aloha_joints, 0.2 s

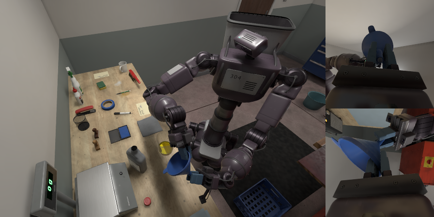R joints 45 48 -24 107 63 -69 -10, 646 -180 1258, 58 50 -64, -77 60 -23, 9. L joints 43 -6 -13 59 -53 39 24, 697 -135 1196, 39 -82 42, 46 57 68, 17. Torso joints 373. Camera 958 -173 1848, -65 -24 -72, -36 93 1
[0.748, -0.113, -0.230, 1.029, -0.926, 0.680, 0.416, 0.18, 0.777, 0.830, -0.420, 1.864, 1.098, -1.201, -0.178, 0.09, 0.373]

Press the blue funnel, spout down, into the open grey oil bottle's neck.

[0.749, -0.106, -0.240, 1.033, -0.933, 0.677, 0.426, 0.61, 0.779, 0.830, -0.422, 1.864, 1.095, -1.199, -0.183, 0.01, 0.373]
